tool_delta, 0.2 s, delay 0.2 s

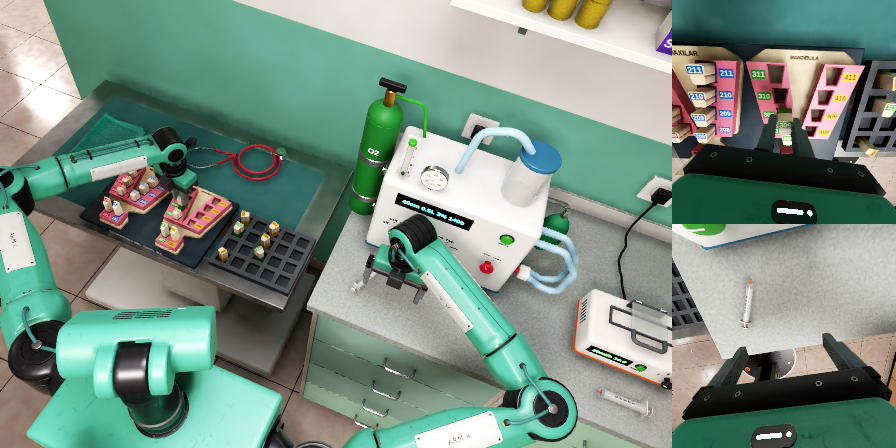R 235 992 543, 0 100 0, 93 0 -37, 110. L -316 1160 889, 0 100 -1, 85 -1 -53, 21. Camera 1248, 9 81 58, 99 -11 0

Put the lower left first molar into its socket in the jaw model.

R500500500500500500500 L497499506499499502496
